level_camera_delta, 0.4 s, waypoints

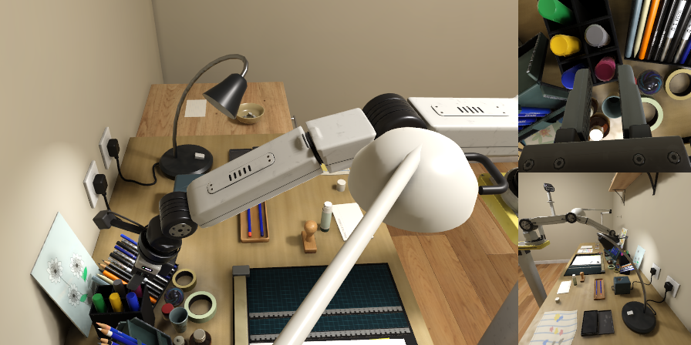R -216 629 478, -50 87 4, 8 0 100, 21. Camera 789, 0 63 78, 100 -1 0

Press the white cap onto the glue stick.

R502489501
